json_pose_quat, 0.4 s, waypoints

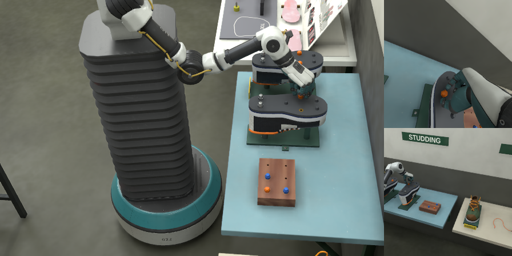R 572 -303 184, -1 0 -100, 87 -50 -1, 14, tips 15 26 124, 15 67 125, 6 43 72, -10 41 62, -22 39 57. Base. Camera 264 -1600 1338, -4 71 -70, 100 -2 -8
{"arm": {"position": [0.572, -0.303, 0.184], "rotation": [0.000, -0.865, -0.502, 0.005], "gripper": 0.014, "thumb": [0.015, 0.026, 0.124], "index": [0.015, 0.067, 0.125], "middle": [0.006, 0.043, 0.072], "ring": [-0.010, 0.041, 0.062], "little": [-0.022, 0.039, 0.057]}, "base": [0.000, 0.000, 0.000]}

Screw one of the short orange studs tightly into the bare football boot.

{"arm": {"position": [0.572, -0.302, 0.184], "rotation": [0.002, -0.577, -0.817, 0.004], "index": [0.015, 0.068, 0.125], "middle": [0.006, 0.044, 0.075], "ring": [-0.010, 0.041, 0.066], "little": [-0.021, 0.039, 0.060]}}
